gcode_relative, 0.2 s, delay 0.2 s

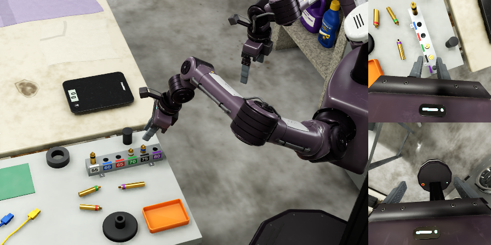R 373 46 274, 0 0 -100, 0 -100 0, 110. L 570 331 133, 40 18 -90, 42 -91 0, 30. Camera -92 1462 1450, 31 -65 -70, -87 -48 6

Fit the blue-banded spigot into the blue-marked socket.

T1 G91 G1 X0.1 Y0.4 Z-0.7
T2 G91 G1 X3.5 Y-0.4 Z-9.9 A0.2 B-0.5 C0.0 S29.8
